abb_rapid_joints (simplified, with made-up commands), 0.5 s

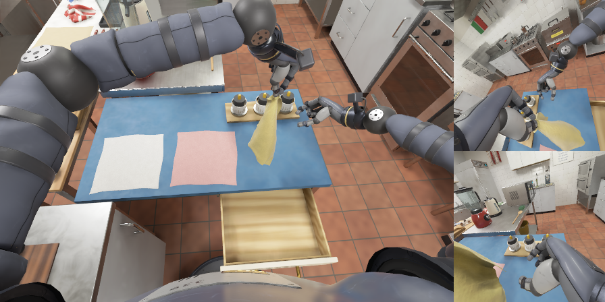R joints 37 66 -61 89 117 -18 7, 569 -291 1063, 10 74 -67, 99 -13 0, 21, tips 15 22 124, 15 72 125, 6 43 74, -10 41 66, -22 39 60. L joints 86 2 -83 82 69 -62 27, 524 -179 1234, 0 -1 -100, -57 82 -1, 0, tips 14 -32 124, 18 -45 123, 6 -45 63, -10 -43 56, -22 -41 51. Torso joints 913. Base. Head -5 58. Camera 119 -6 1610, 53 -5 -85, -9 -100 0
T_ROB_R: MoveAbsJ [37.2,65.6,-61.2,88.6,117.5,-18.1,7.2], v10, fine, tool0;
T_ROB_R: g_MoveTo 21.0;
T_ROB_R: Set_thumb [15.1,21.7,124.4];
T_ROB_R: Set_index [15.2,71.8,125.2];
T_ROB_R: Set_middle [6.0,43.4,74.4];
T_ROB_R: Set_ring [-9.9,40.5,66.4];
T_ROB_R: Set_little [-21.7,39.0,60.0];
T_ROB_L: MoveAbsJ [86.2,2.3,-82.7,82.1,69.3,-62.0,27.1], v10, fine, tool0;
T_ROB_L: g_MoveTo 0.0;
T_ROB_L: Set_thumb [14.4,-31.6,123.8];
T_ROB_L: Set_index [17.7,-44.8,123.5];
T_ROB_L: Set_middle [6.1,-44.9,62.9];
T_ROB_L: Set_ring [-9.9,-43.2,56.0];
T_ROB_L: Set_little [-21.8,-41.4,51.0];
Set_torso [912.9];
Set_base [0.0,0.0,0.0];
Set_head [-5.0,57.9];

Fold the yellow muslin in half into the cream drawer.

T_ROB_R: MoveAbsJ [31.0,64.4,-58.4,93.2,121.9,-8.8,8.6], v80, fine, tool0;
T_ROB_R: g_MoveTo 20.7;
T_ROB_R: Set_thumb [15.3,20.7,124.1];
T_ROB_R: Set_index [15.6,72.0,125.3];
T_ROB_R: Set_middle [5.7,43.5,74.0];
T_ROB_R: Set_ring [-9.9,40.5,66.5];
T_ROB_R: Set_little [-21.5,39.0,60.1];
T_ROB_L: Set_thumb [18.1,-59.6,112.8];
T_ROB_L: Set_index [23.0,-20.1,108.8];
T_ROB_L: Set_middle [6.1,-44.9,62.8];
T_ROB_L: Set_ring [-10.0,-43.5,55.8];
T_ROB_L: Set_little [-21.4,-41.3,51.4];
